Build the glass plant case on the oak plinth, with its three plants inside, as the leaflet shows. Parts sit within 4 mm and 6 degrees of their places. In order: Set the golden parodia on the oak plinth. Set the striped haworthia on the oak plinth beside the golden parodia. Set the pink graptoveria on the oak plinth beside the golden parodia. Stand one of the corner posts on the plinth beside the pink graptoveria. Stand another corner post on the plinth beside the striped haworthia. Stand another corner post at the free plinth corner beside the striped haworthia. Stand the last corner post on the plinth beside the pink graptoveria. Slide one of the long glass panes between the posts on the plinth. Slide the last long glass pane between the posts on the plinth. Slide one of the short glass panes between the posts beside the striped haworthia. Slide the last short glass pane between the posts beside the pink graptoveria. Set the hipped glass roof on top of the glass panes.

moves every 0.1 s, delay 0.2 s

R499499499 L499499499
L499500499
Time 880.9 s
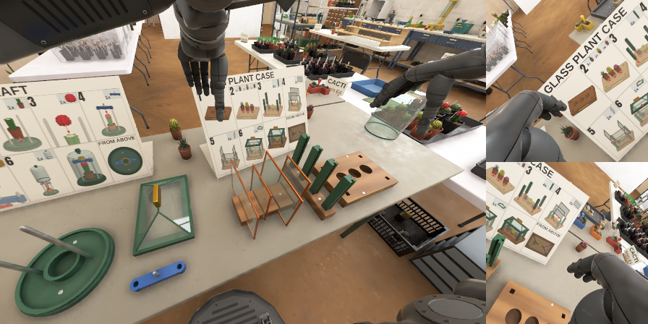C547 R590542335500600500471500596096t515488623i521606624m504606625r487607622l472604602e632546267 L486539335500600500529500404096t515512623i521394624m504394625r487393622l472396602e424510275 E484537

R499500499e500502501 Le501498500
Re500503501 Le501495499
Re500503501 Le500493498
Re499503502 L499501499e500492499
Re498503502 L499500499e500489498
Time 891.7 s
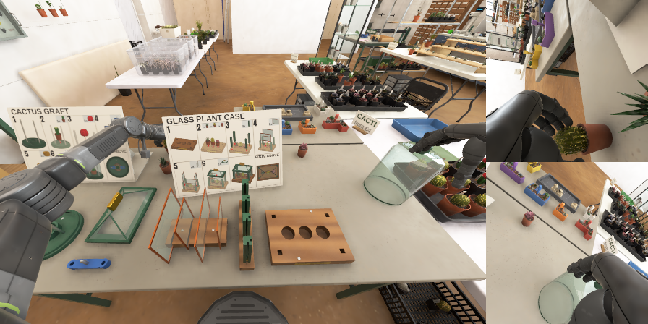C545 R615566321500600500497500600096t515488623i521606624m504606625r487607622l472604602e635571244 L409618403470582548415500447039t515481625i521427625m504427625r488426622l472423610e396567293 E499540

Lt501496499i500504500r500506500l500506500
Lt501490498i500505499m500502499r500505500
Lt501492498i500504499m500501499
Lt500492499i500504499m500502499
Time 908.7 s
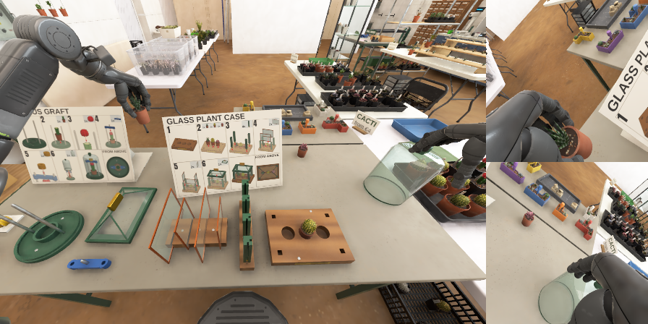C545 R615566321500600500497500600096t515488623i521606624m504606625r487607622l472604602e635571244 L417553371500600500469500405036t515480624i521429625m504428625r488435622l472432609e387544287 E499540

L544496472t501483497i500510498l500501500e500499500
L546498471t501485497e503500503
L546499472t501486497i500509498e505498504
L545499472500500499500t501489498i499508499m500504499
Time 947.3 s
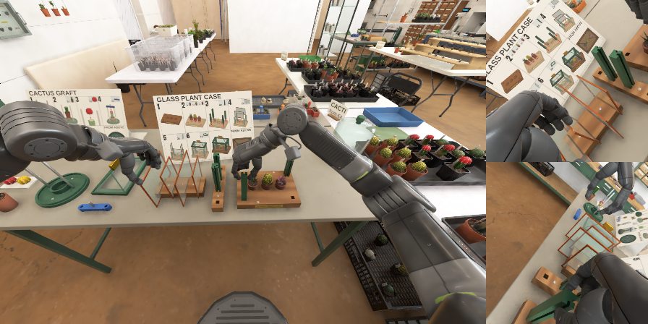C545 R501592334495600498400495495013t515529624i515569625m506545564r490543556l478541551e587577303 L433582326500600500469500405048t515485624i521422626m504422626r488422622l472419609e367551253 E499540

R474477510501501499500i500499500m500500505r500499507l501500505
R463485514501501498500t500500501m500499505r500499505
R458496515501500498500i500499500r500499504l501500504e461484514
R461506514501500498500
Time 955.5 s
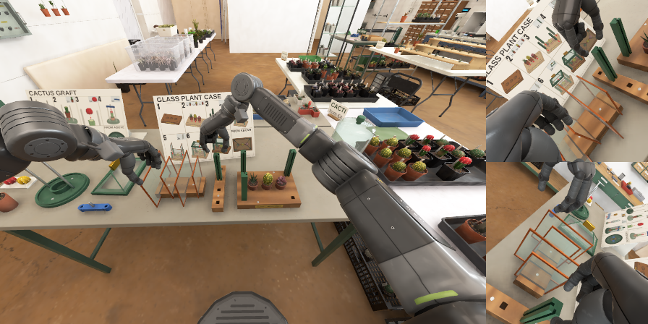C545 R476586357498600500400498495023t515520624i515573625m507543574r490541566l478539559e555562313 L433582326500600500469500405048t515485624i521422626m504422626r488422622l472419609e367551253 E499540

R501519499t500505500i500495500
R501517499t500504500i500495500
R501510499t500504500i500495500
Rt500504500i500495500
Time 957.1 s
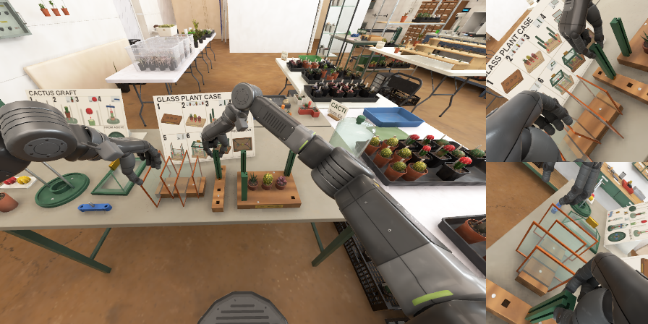C545 R476589357498600500400498497004t516533624i516560625m507544569r490540561l479540555e556564313 L433582326500600500469500405048t515485624i521422626m504422626r488422622l472419609e367551253 E499540

R513482495500517500500
R514485495500518500500t506540478m500500497l500501498
R514485495500519500500r499501498e521494499
R513485495500519500500e520493498
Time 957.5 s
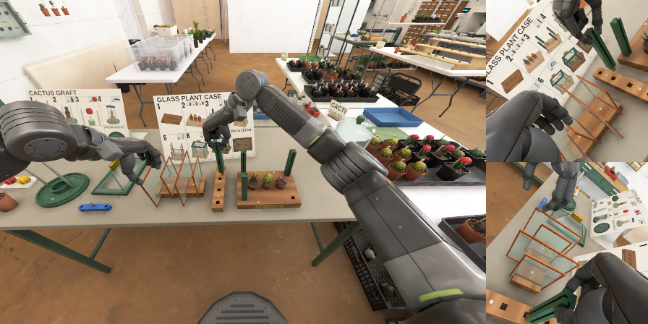C545 R480580356498600500402498518004t515534623i516561625m507544565r490541558l479541553e564562313 L433582326500600500469500405048t515485624i521422626m504422626r488422622l472419609e367551253 E499540

R513485495500519500500m500501499r500501499l500501499e517492498
R513485495500519500500
R514485494500519500500
R514486494500519500500
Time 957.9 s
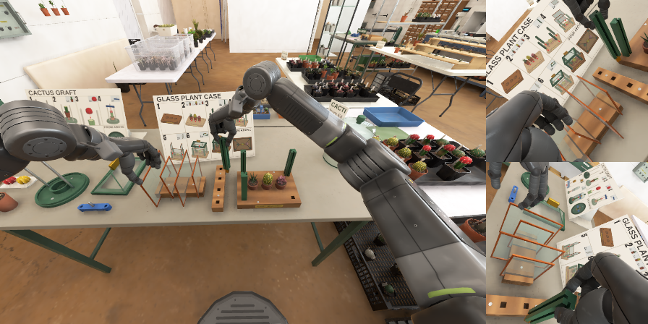C545 R485574354498600501411498545004t515534623i516561625m507544563r490542556l478542551e572559312 L433581326500600500469500405048t515485624i521422626m504422626r488422622l472419609e367551253 E499540

R514487495500519500500
R514488495500519500500
R515488495500519500500
R515489494500519500500
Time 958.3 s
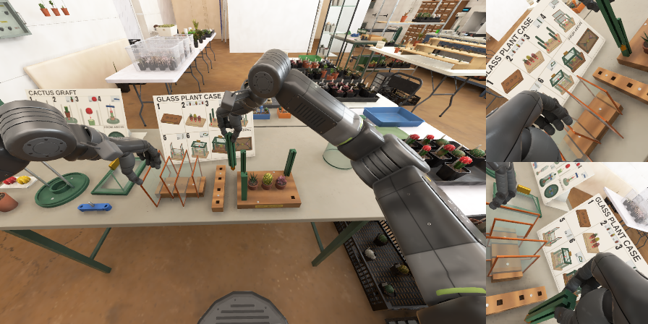C545 R491569352499600502427498569004t515534623i516561625m507545563r490542556l478542551e576556311 L433581326500600500469500405048t515485624i521422626m504422626r488422622l472419609e367551253 E499540

R515490494500519500500
R516491494500519500500
R516491494500519500500
R517493494500519500500
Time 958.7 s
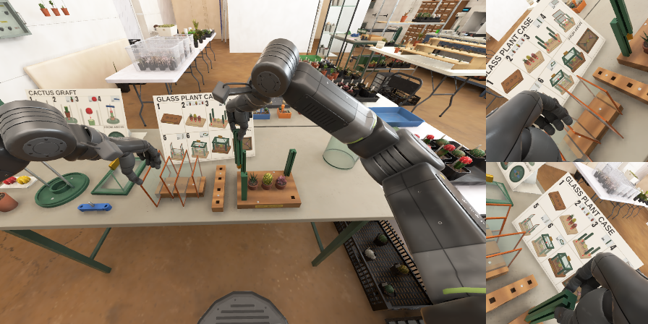C545 R497565350499600502450498587004t515534623i516561625m507545563r490542556l478542551e579552311 L433581326500600500469500405048t515485624i521422626m504422626r488422622l472419609e367551253 E499540

R518494494500519499500
R518495494499519499500e503491499
R518495493500519500500e507484497
R518496493500519500500e511478495
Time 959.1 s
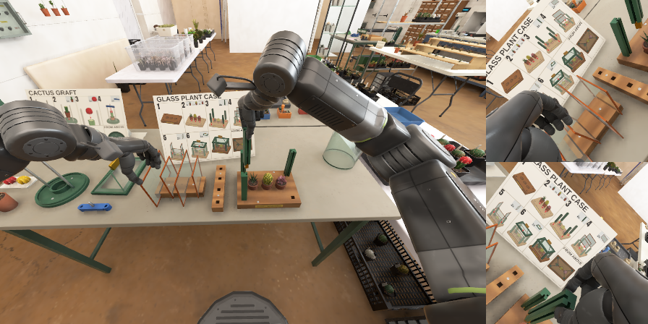C545 R504563348500600502477498597004t515534623i516561625m507545563r490542556l478542551e581549310 L433581326500600500469500405048t515485624i521422626m504422626r488422622l472419609e367551253 E499540

R519497493500518500500e509474494
R519499493500518500500e509474493
R519500493500519500500e508472492
R518501494499519500500e505475493
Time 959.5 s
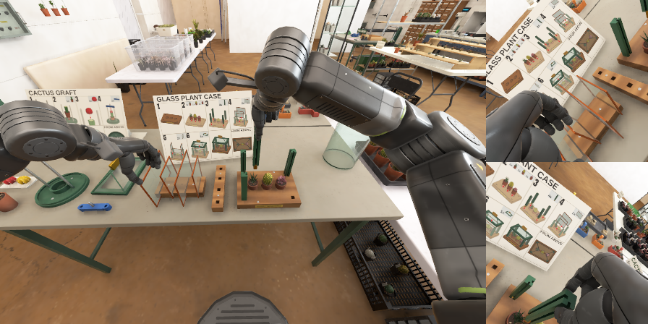C545 R512562346500600502505498600004t515534623i516561625m507545563r490542556l478542551e585539307 L433581326500600500469500405048t515485624i521422626m504422626r488422622l472419609e367551253 E499540

R517501494499519500500e504475492
R517501493500519500500e503474491
R518503493500519499500e502478492
R517504494500519499500e500478492
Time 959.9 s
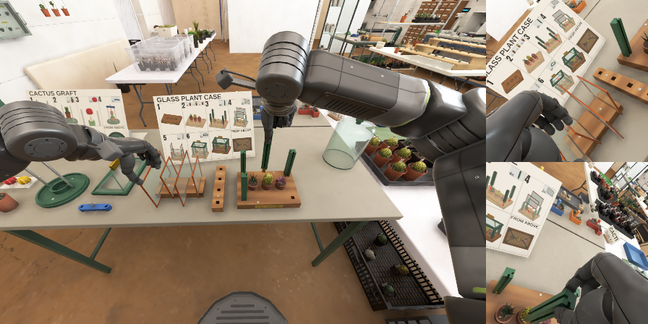C545 R519564344500600502533498594004t515534623i516561625m507545563r490542556l478542551e588528304 L433582326500600500469500405048t515485624i521422626m504422626r488422622l472419609e367551253 E499540

R517504494500519500500e498476491
R517506494500519500500e498478491
R516506494500519500500e497479491
R515507494500519500500t507539478i509457473r499501500e495480492
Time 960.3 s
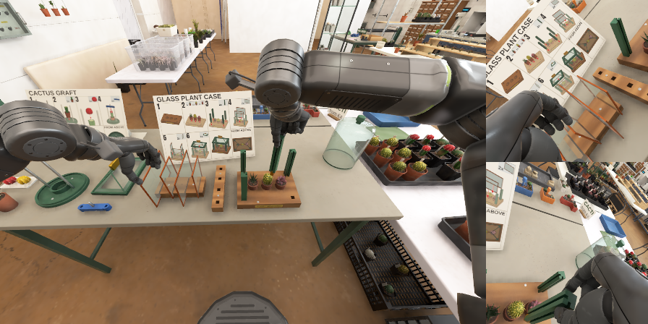C545 R526566342501600501559498581004t515534623i516561625m507545563r490542556l478542551e588519300 L433581326500600500469500405048t515485624i521422626m504422626r488422622l472419609e367551253 E499540

R515508494500519500500e494481492
R516509495500519500500e493481492
R516510495500519500500e491483493
R515510495500518500500e491487495
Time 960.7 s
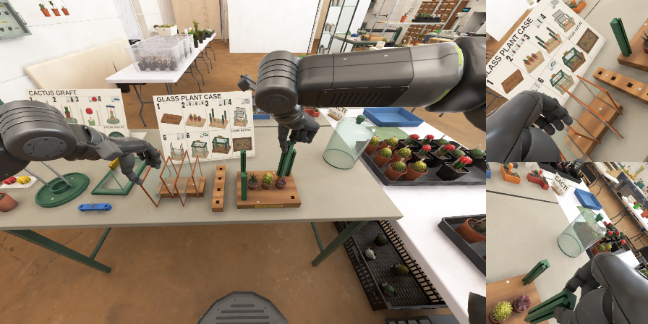C545 R533570340501600501580498560004t516534623i516561625m507545563r490543556l478542551e585510297 L433581326500600500469500405048t515485624i521422626m504422626r488422622l472419609e367551253 E499540

R514510495500518500500e495496499
R515511494500519500500e496499501
R515511494499519500500e494495499
R515511495500519500500e495497500
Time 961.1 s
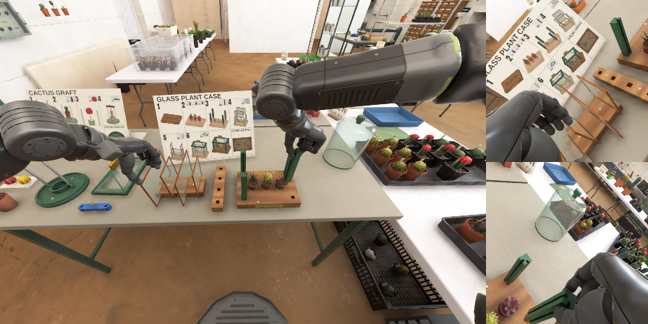C545 R539575338501600501593498536004t516534623i516561625m507545563r490543556l478542551e583507296 L433581326500600500469500405048t515485624i521422626m504422626r488422622l472419609e367551253 E499540

R513511495500518500500e498503503
R510514496500513500500
R508516497500508500500
R505515498500504500500
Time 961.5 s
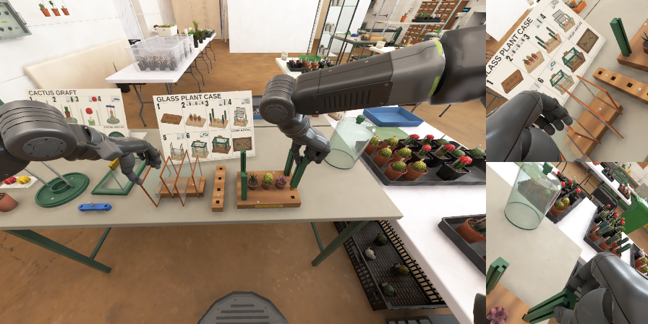C545 R544581336502600500600498509004t516534623i516561625m507545563r490543556l478542551e582508296 L433581326500600500469500405048t515485624i521422626m504422626r488422622l472419609e367551253 E499540

R502511499
R501505499
hold
hold
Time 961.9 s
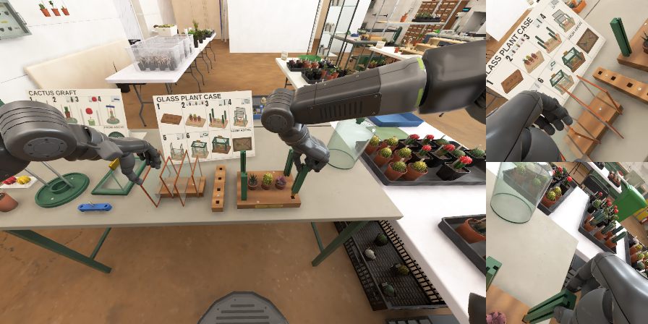C545 R546587336502600500600498504004t516534623i516561625m507545563r490543556l478542551e582511298 L433582326500600500469500405048t515485624i521422626m504422626r488422622l472419609e367551253 E499540

R500500499500499499500
R499502499500498498500
R499503498499498498500
R499502498499498498500
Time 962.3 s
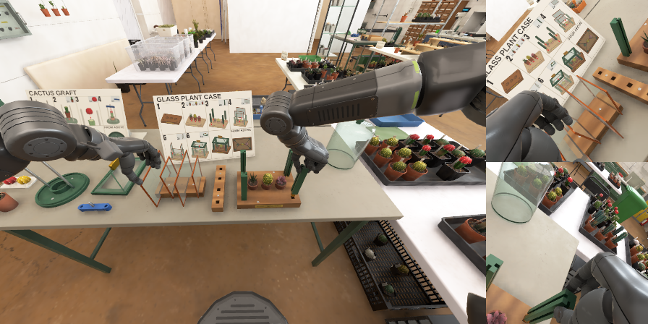C545 R545588336503600500600497506004t516534623i516561625m507545563r490543556l478542551e581511299 L433581326500600500469500405048t515485624i521422626m504422626r488422622l472419609e367551253 E499540

R500502499t506539480
R501504499
R501505499
R501504499
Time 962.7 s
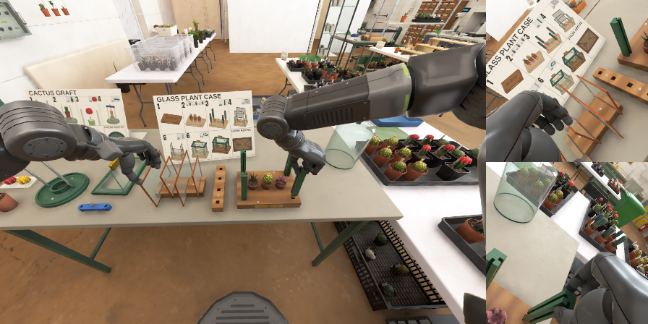C545 R545589335505600499600495507004t516534624i516561625m507545563r490543556l478542551e580512300 L433581326500600500469500405048t515485624i521422626m504422626r488422622l472419609e367551253 E499540

hold
hold
hold
R501503498
R501508498
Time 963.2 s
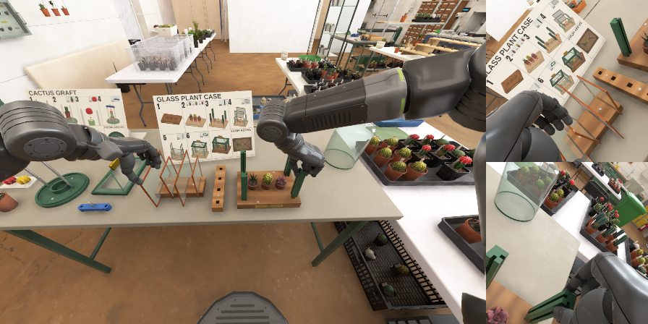C545 R545591336505600499600495507004t516534624i516561625m507545563r490543556l478542551e579512300 L433581326500600500469500405048t515485624i521422626m504422626r488422622l472419609e367551253 E499540

R501509499
R501506499
hold
R501500499
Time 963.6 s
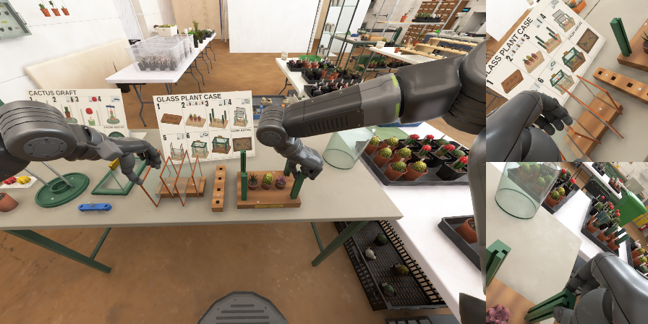C545 R545594335505600499600495507004t516534624i516561625m507545563r490543556l478542551e579514301 L433582326500600500469500405048t515485624i521422626m504422626r488422622l472419609e367551253 E499540

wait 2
R502501499t503531486i507465482 Lt500497500i500504500m500503500r500503500l500502500
Rt501511497i502487496 L501500499t500495500i500506500m500506500r500505500l500507500
Rt500499500i500501500 Lt500495500i500506500r500505500l500509500
Rt500499500i500502500 L501499499t500495500i500506500m500506500r500506500l500504500
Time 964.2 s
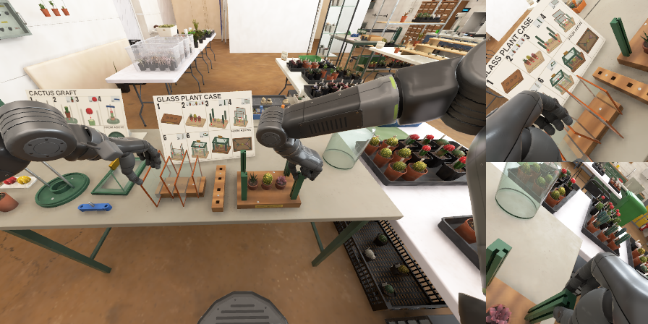C545 R545594336505600500600495507005t516533624i516561625m507545563r490543556l478542551e579514301 L433582326500600500469500405045t515484624i521425626m504423626r488423622l472421609e367551253 E499540

Rt500499500i500502500 Lt500496500m500505500r500505500l500503500
R501498499t500498500i500501500 L501497500t500496500
R501489499t500494500i500504500m500500502r500499501l500499501 L502498501500503500500t500498499i500502499
R502481499t500494500i500505500m500499505r500500503l500500503 L504500503500508500500t500493499i500504499m500503499
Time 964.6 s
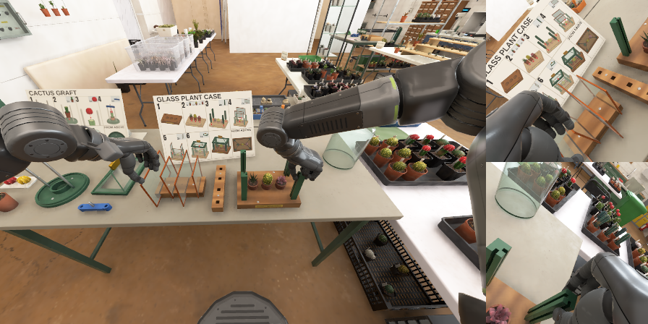C545 R545595335505600499600495507009t516531624i516564626m507545563r490543556l478542551e579514301 L433582326500600500469500405032t515478624i521431626m504431626r488430622l472428610e367551253 E499540

R506477499500497500500t499496500i499503500m500499504r500499504l501498505e506486490 L506502505501512500500t500498500i500499500m501500500
R513476500500494500500t499499500m499500506r501497504l500499503e513485486 L506503508501516500500
R524477501500489501500m499500506r500498504l501498505e525488481 L507504509500518500500i500498500m500499500
R532481501500485501500r500498504 L508504509500518500500
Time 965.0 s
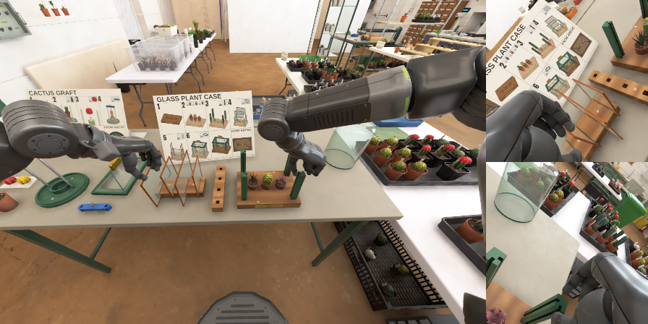C545 R547587336505600500599495511016t516525624i515569626m507544568r490542560l478540555e583509297 L434583328500600501456501410026t515473624i521433625m504432625r488431622l472429610e368552255 E499540

R536482501500483501500r500500502 L508503509501519500500t500501500
R536481501500482501500m500500502r500500502l500500502 L507503509501519499500
R536481502500482501500 L506504509500518500500
R535482502500483500500r500500502 L506504509500518500500
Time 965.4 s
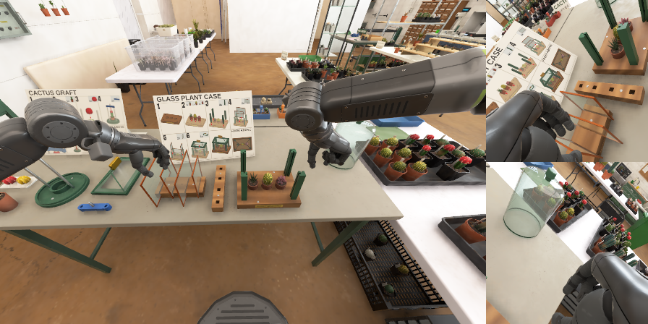C545 R560579337504600500594497533016t515525624i515569626m506543573r490540564l479539559e599507286 L437584333500600501433501426028t515474624i521432625m504432625r488431622l472429610e369553260 E499540

R535482502500483500500e535507467 L506503510500519500500
R535482501500482501500e537515466 L506504510501519500500
R535482501500483501500e537525469 L507504509501518500500
R535482501500483501500 L507504509500518500500
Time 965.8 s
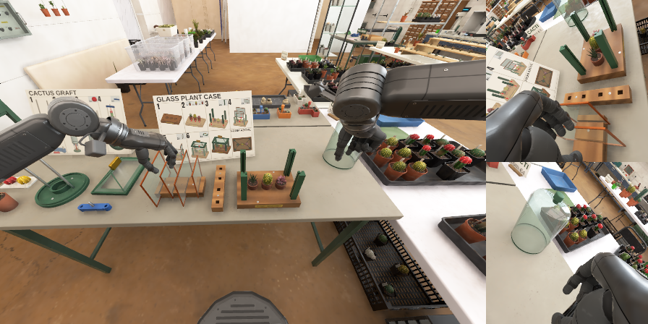C545 R575571338502600501582498557016t515525624i515569626m506543574r490540566l478539560e616512272 L439586337501600501415501448028t515475624i521432625m504432625r488431622l472429610e373555267 E499540

R535482502500482500500e528528472 L506504510500519500500
R535481502500482500500e523528475 L506504510500519499500
R534483502499483500500 L506504509500518499500
R531483501500485500500 L506504509500518500500
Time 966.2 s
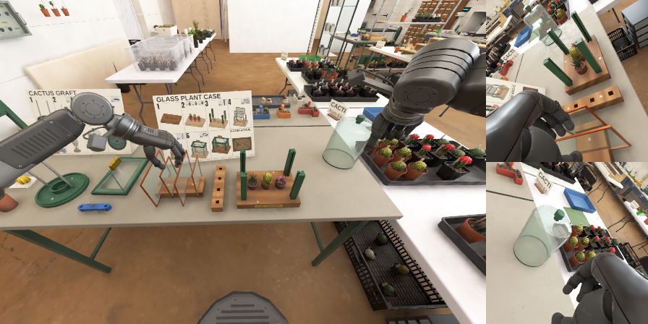C545 R590563340501600501565499576016t515525624i515569626m506543574r490540566l478539560e628524260 L442589342501600501404501473028t515475624i521432625m504432625r488431622l472429610e378558276 E499540

R523487500500488500500 L505503509500518500500
R515491500500492500500 L505503509500517500500
R507495500500496500500 L503503507501513500500
L502501504501509500500e509496510
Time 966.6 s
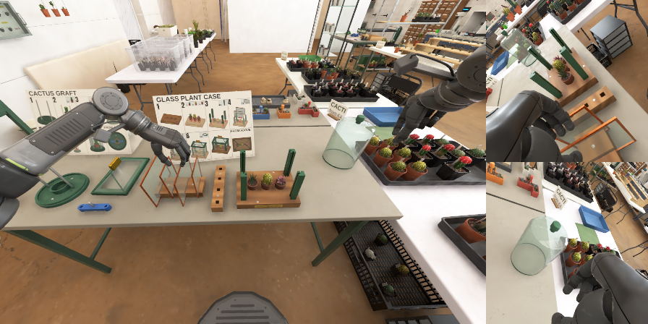C545 R602557341500600500548500588016t515525624i515569626m506543574r490540566l478539560e632530254 L444591346502600500400502500028t515475624i521432625m504432625r488431622l472429610e385559285 E499540

hold
L499499499500501500500
hold
hold
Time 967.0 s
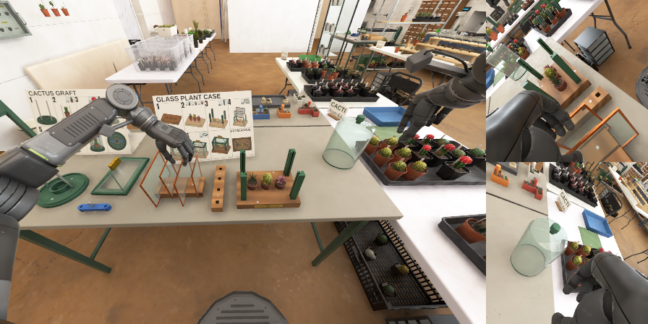C545 R603557341500600500546500589016t515525624i515569626m506543574r490540566l478539560e632530253 L445591348502600500401502512028t515475624i521432625m504432625r488431622l472429610e387558287 E499540

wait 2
L499499499
R498499498
L498499499
hold
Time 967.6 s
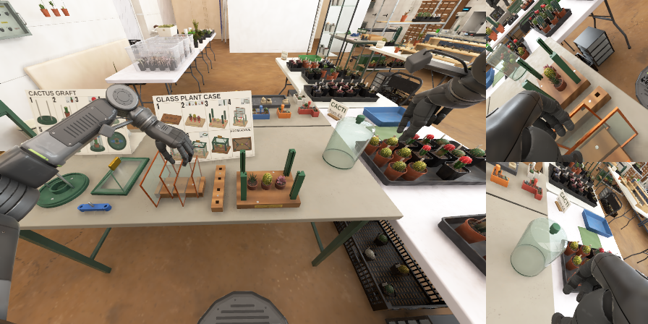C545 R603557341500600500546500589016t515525624i515569626m506543574r490540566l478539560e632530254 L445592348502600500401502512028t515475624i521432625m504432625r488431622l472429610e387558287 E499540

hold
L500499499
L500502499t500495500i500504500m500505500r500506500l500505500
L500508499
L500515499i500504500m500505500r500506500l501506500
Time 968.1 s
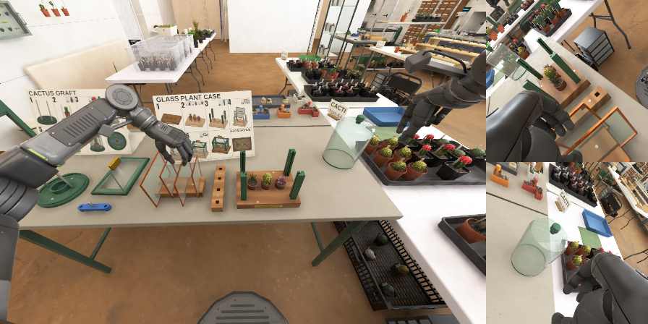C545 R602557340500600500546500589016t515525624i515569626m506543574r490540566l478539560e632530254 L445592348502600500401502512026t515474624i521433625m504433625r488432622l472430610e387559287 E499540

L499520499t500496500i500504500m500505500r500506500l501506500
L499520499i500504500m500505500r500506500l500506500
L499516499t500496500i500504500m500505500r500506500l500506500
L500509498t500496500i500504500m500505500r500506499l500506500
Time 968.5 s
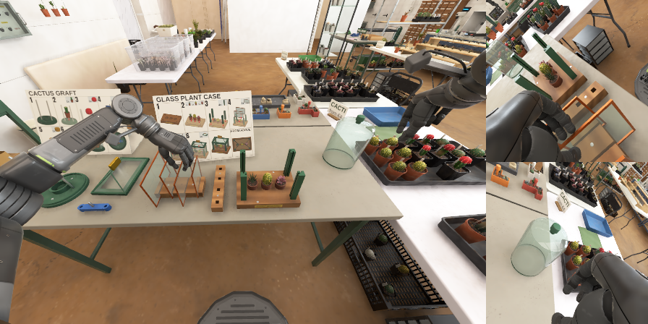C545 R603557340500600500546500589016t515525624i515569626m506543574r490540566l478539560e632530254 L445600348502600500401502512014t515468624i521438625m504440625r488441622l473438610e387562286 E499540

L500503498t500496500i500504500m500505500r500506499l500506500
Lt500496500i500504500m500505500r500505500l500506500
Lt500496500i500505500m500505500
Lt500496500i500505500r500501500
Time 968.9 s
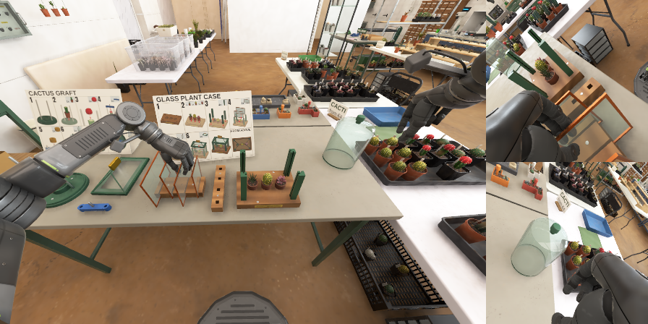C545 R603557340500600500546500589016t515525624i515569626m506543574r490540566l478539560e632530254 L445603348502600500401502512004t515464624i521443625m504446625r488448621l472445610e387564286 E499540

Li500505500
Lt500496499i500501499m500501499r500503500l500503500
Lt500492497i499503498m500502498
Lt501489496i499504498
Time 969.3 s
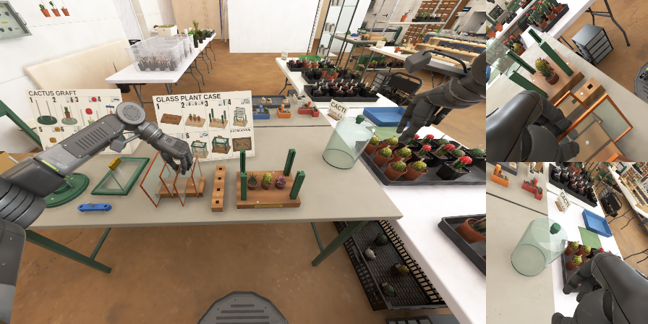C545 R603557340500600500546500589016t515525624i515569626m506543574r490540566l478539560e632530254 L445603348502600500401502512000t515463625i521446626m504449626r487450622l472448610e387564286 E499540

L499493499m500503498r500502499
L499483499i500506498m501504499l500501499
L500472499500498500500t500491497r501503499
L500464499500495500500r501502499
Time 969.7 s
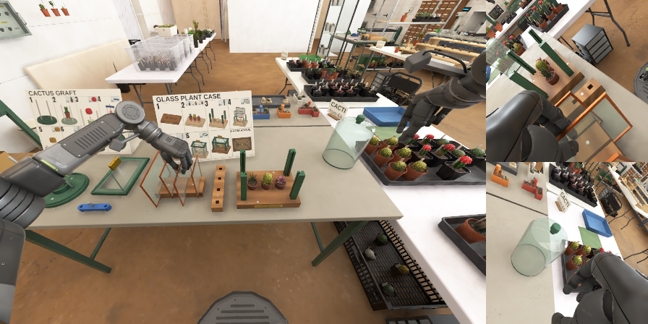C545 R603557340500600500546500589016t515525624i515569626m506543574r490540566l478539560e632530254 L445600348502600500401502512000t516461624i521446625m504448625r487451622l472451609e387562286 E499540

L500458499500490500500e495481497
L499453499500485499500e493478495
L500450499500482499500e493479494
L501451499501481500500e494480494
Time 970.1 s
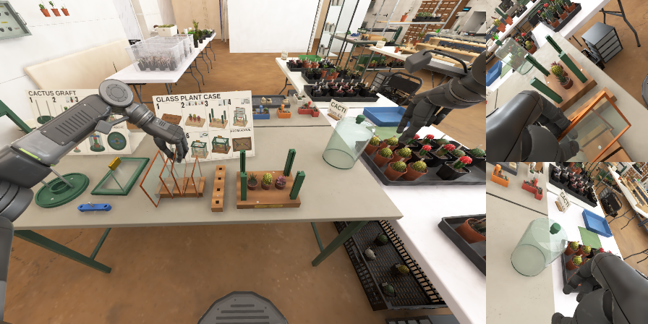C545 R603557340500600500546500589016t515525624i515569626m506543574r490540566l478539560e632530254 L445583348503600500400503498000t516461624i521446625m504449625r488452622l472451609e385555285 E499540

L506456499500481500500e497481496
L510462501500481499500e500482499
L518469502500481499500
L526476503500481500500
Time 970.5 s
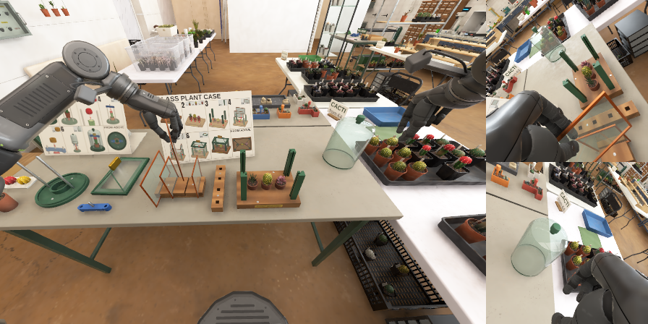C545 R603557340500600500546500589016t515525624i515569626m506543574r490540566l478539560e632530254 L447564349503600501405503469000t516461624i521446625m504449625r488452621l472451609e384547284 E499540

L535482505501481500500
L542490506501481500500
L548496506501481499500
L551497507501481499500e526484518
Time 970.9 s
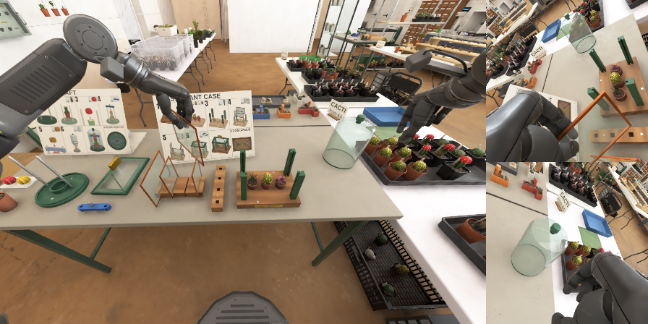C545 R603557340500600500546500589016t515525624i515569626m506543574r490540566l478539560e632530254 L462557351502600502418503443000t516461624i521446625m504449625r488452621l472451609e390541288 E499540

L550498507500481500500e533481520
L547498507501481500500e535482519
L544498506501481499500t500490497r499500500e534485516
L543498506501481499500e540484516
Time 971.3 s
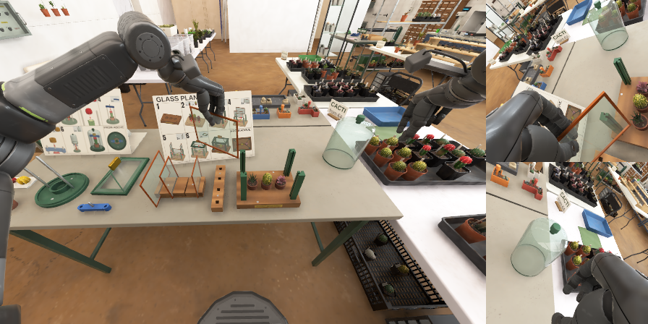C545 R602557340500600500546500589016t515525624i515569626m506543574r490540566l478539560e632530254 L484557355502600503437504422000t516461624i521446625m504449625r488452621l472451609e403534297 E499540

L545498507501480500500e547482515
L547497507501480500500
L547497507501481499500r501502500
R499498499 L547497506501481499500
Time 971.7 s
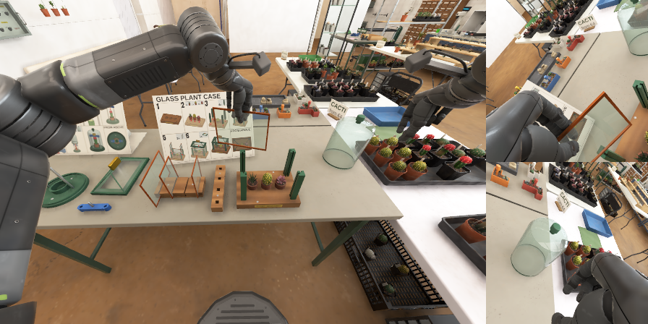C545 R602557340500600500546500589016t515525624i515569626m506543574r490540566l478539560e632530254 L504556359501600504462504408000t516461624i521446625m504449626r487452622l472451609e422526303 E499540

L540502505501483500500
L527508503501488500500
L514511502501494500500
L504512500
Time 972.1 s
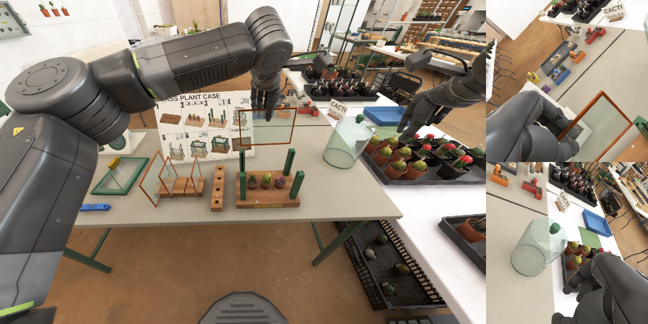C545 R602557340500600500546500589016t515525624i515569626m506543574r490540566l478539560e631530254 L520558362500600505485505401000t516461624i521446625m504449626r488453622l472451609e443524306 E499540

L499508499e501500500
Le501499500
hold
L500499498500500500500
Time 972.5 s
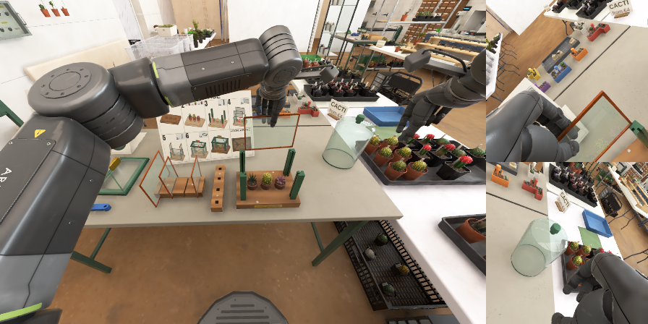C545 R602557341500600500546500589016t515525624i515569626m506543574r490540566l478539560e632530254 L522562363500600506487506401000t516461624i521446625m505449626r488453622l472451609e444525306 E499540

hold
L498499499
L498500499499502501500
L498501499499503502500
